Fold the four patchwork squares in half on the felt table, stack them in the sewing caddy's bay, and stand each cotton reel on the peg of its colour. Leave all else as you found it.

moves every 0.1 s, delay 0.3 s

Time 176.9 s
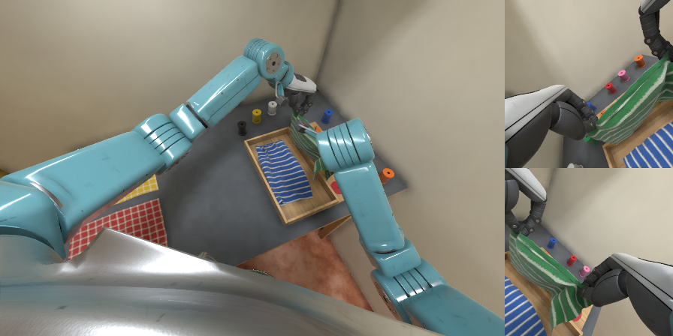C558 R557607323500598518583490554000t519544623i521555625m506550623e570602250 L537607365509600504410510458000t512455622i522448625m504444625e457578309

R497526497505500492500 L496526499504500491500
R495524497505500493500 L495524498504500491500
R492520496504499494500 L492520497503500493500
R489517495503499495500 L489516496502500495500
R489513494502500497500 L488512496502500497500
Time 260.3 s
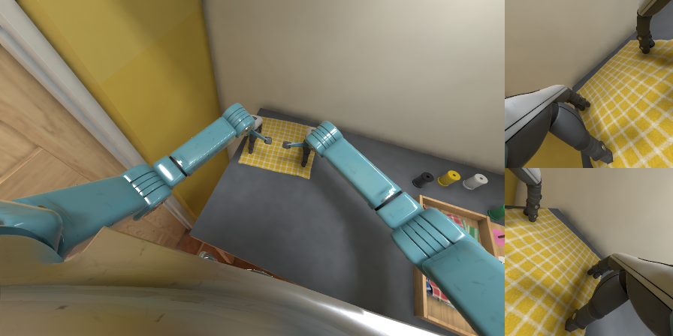C558 R549644355501600501528498596090t515495625i521598626m504602625e577589267 L503644368500600501472501404090t515505625i521402627m504399626e444596293

Rt500497499i500501499m500497500 L499503498t502478490i500521493m500520497
R500502497i500500499m500496500 L498503496t501491495i500513495m500515498
R500502498i500502499m500497500 L499502497t499506501i500502498m500506500
R499502498t500498499i500498500m500495500 L500500498t498517505m500501501
R499501497t500501499i500497500 L499500498t498528506i501486502m500493502
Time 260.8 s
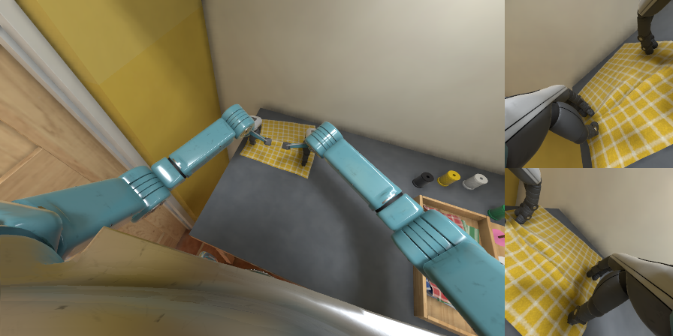C558 R548643354501600501528499596076t515502626i521592626m504595626e577589266 L503644367500600501472501404014t517457619i520434625m504423624e443597293

R499501497 L499500498t499528503i501481501m500489501
Rt500502500 Lt499526502i501474500m500484501
Rt501512500i500493500m500495499 Lt500522500i500484500
Rt501525499i500485500m500490499 Lt500517499i500494500
Rt502529498i500483499m500489499 Lt500512498i500501500
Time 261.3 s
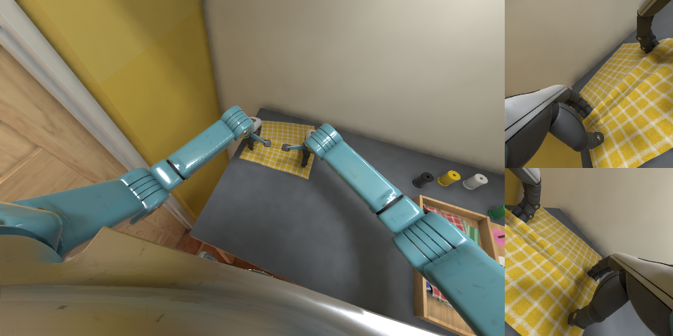C558 R548644353501600501528499596074t515502624i521591626m504591626e578590265 L502644366500600501472501404049t515483624i521419625m504419625e442598292

Rt501520498m500490499 Lt500504499i500502500
Rt501513497i500489498m500488499 Lt500497501
Ri500492498m500489499 Lt500494501i500501500
Rt500501500i500495499m500492500 Lm500498500
Rt499487502i500508501m500504501 Li500502500m500501500
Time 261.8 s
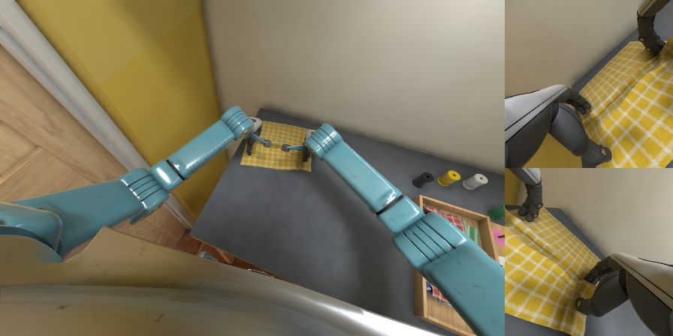C558 R548644352501600501528499596034t516527623i521573625m504578624e578590265 L502644366500600501472501404078t515503623i521409625m504411625e442598292

Rt499481503i500515502m500512502 Lt500494501i500505501m500503500
Rt499476501i500519501m500518501 Lt500491501i500507501m500505500
Rt500475500i500515500m500516500 Lt500493501i500504500m500504500
Rt500478499m500510500 Lt500496500i500501500m500501500
Rt500484498 Lm500501500
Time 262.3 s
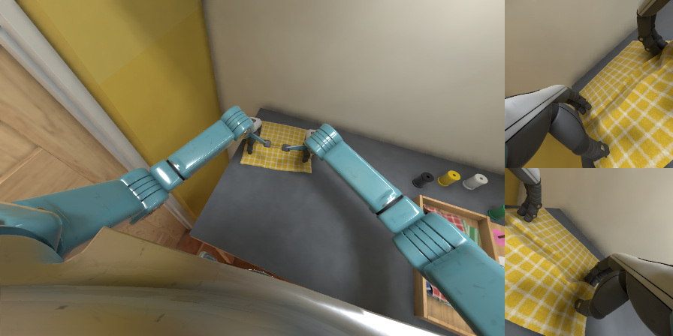C558 R548643353501600501528498596043t515520624i521578625m504578625e578590265 L502644366500600501472501404070t515497624i521412626m504412625e442598292

Ri500502500 Lt500502500i500494500m500495500
Rt500502500 Lt500503499
Rt500508501 Li500495499m500495500
Rt500509501 Lt501503499
Rt500506501
